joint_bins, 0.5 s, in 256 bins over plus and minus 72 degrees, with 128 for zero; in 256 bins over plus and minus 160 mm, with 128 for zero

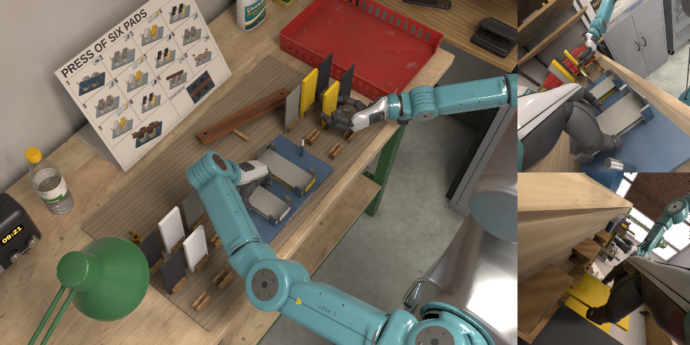R joints 36 66 -57 106 49 7 -70, 557 -260 981, 98 2 -19, -2 100 0, 34, tips 15 13 125, 15 80 126, 6 43 74. L joints 73 7 -53 43 88 -83 -62, 556 43 944, -14 -2 -99, 1 100 -2, 35, tips 16 -12 124, 15 -81 126, 7 -44 67. Torso joints 337. Base. Camera 114 597 2107, 35 -43 -83, -79 -62 0

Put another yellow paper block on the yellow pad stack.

128 128 128 128 128 128 128 48 128 131 127 128 126 127 128 128 124 128 128 128 128 128 128 128 105 128 130 128 128 126 128 128 128 132 128 128 128 128
